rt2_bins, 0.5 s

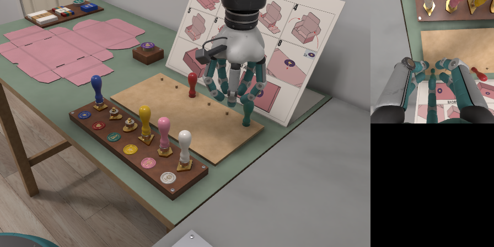R 667 -275 125, 0 0 -100, 67 74 0, 33, tips 0 -25 147, 24 -8 146, 15 20 146, -15 20 147, -23 -8 146. Camera 248 -753 527, 43 67 -61, 85 -53 1

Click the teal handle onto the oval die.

0 176 140 120 127 128 132 201 128 128 128 128 128 128 128 128 128 128 128 128 128 128 128
